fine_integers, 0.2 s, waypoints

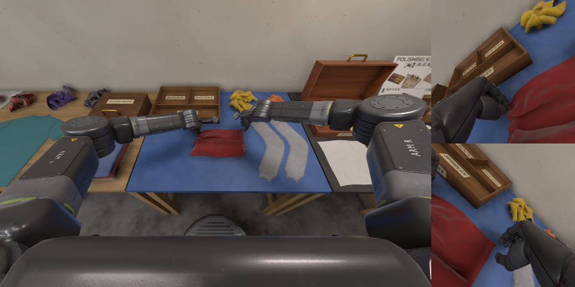R 579 -153 52, -2 0 -100, 99 16 -2, 20, tips 15 29 124, 21 64 126, 3 65 125, -12 65 122, -28 67 110. L 574 95 19, -1 0 -100, -100 -7 1, 0, tips 14 -41 125, 20 -51 126, 5 -48 126, -13 -47 121, -28 -49 109. Base. Head 0 54. Camera 69 -1 624, 57 0 -82, 0 -100 0
57940,-15311,5184,-20318,-23772,233,1981,1519,2948,12399,2061,6405,12585,349,6452,12529,-1247,6481,12171,-2762,6674,10950,57421,9498,1859,22972,-21368,-84,0,1419,-4091,12466,1977,-5135,12577,459,-4806,12617,-1295,-4727,12143,-2764,-4885,10894,0,0,0,1,9506

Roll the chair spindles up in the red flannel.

58727,-14316,3993,-21235,-23086,116,1891,1442,2934,12403,2149,6360,12597,352,6460,12527,-1251,6495,12174,-2768,6613,10947,57106,9726,3022,20642,-23573,-11,0,1695,-6310,11509,1947,-3794,12014,459,-4163,12234,-1293,-4757,12140,-2729,-4916,10896,-61,-8,-1,3,9501
